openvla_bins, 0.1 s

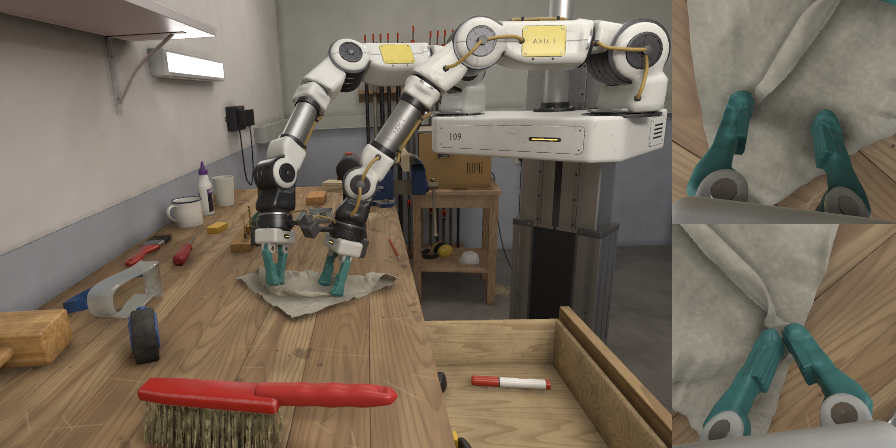R -112 101 897, 1 100 -9, -40 -8 -91, 1. L -8 112 912, -27 96 11, -40 -21 89, 45. Camera 1238, -5 -97 -25

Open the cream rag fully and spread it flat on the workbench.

127 130 126 126 121 134 7 128 128 128 128 128 128 159
